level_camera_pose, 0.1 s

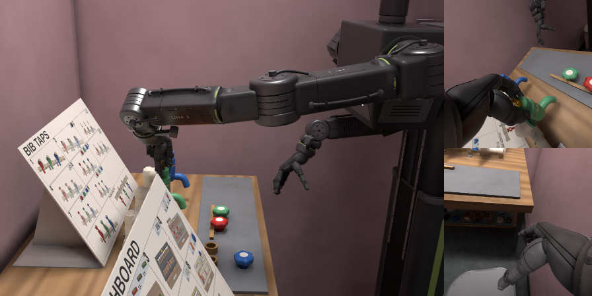R 231 595 1328, 8 84 -53, -88 31 36, 81, tips 13 -10 103, 18 89 104, 3 90 105, -11 90 102, -24 88 86. L -134 428 1052, 0 100 0, -25 0 -97, 26, tips 15 -19 105, 20 -58 106, 5 -57 105, -8 -35 48, -18 -34 43. Camera 570, 1 33 94, 100 -3 0
R558649582508584447412531536081t500500500i500500500m500500500r500500500l500500500 L466607513500600500475500403026t500500500i500500500m500500500r500500500l500500500

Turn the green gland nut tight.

L466607513500600499517499401028t500502500i500498500m500499500l500500501
